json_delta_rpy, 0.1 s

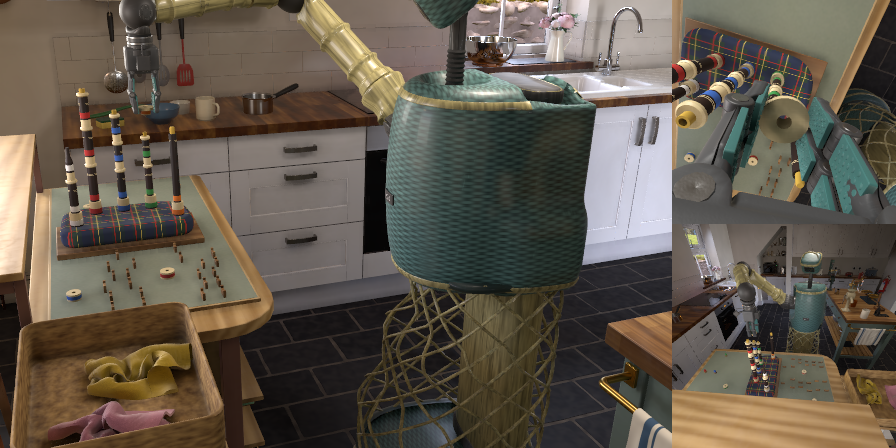R 768 -301 346, 0 -1 -100, -99 -11 0, 37. Base. Camera 724 1599 741, -22 -91 -36, -97 23 1

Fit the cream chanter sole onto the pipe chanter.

{"arm": {"position": {"x": -11.0, "y": 19.3, "z": 5.1}, "grip": 0.00}}
